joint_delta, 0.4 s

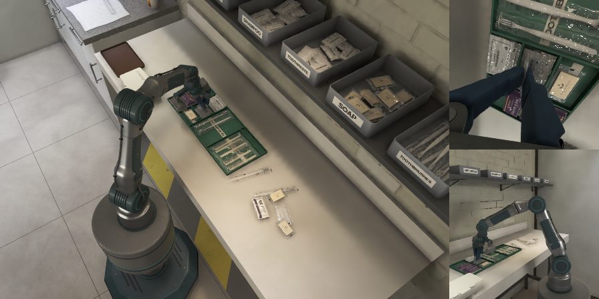R joints -30 17 101 -12 47 -53, 543 256 42, 30 0 -95, -95 0 -30, 1. Torso joints 18. Base. Camera -61 -843 1422, 32 49 -81, 84 -55 0

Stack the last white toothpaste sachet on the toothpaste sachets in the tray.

R502501504503495496499 B500500500
